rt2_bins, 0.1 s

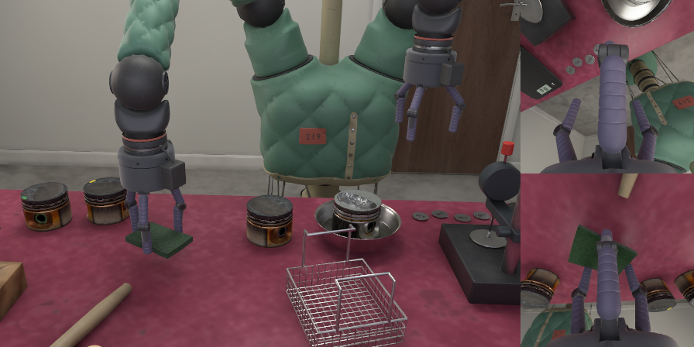R 660 -318 58, 0 0 -100, 49 -87 0, 66. L 458 132 169, 0 0 -100, 0 -100 0, 102. Camera 1347 -115 475, -91 -5 -41, -5 100 0

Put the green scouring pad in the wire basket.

0 131 133 133 128 128 128 90 128 128 128 128 128 128 0
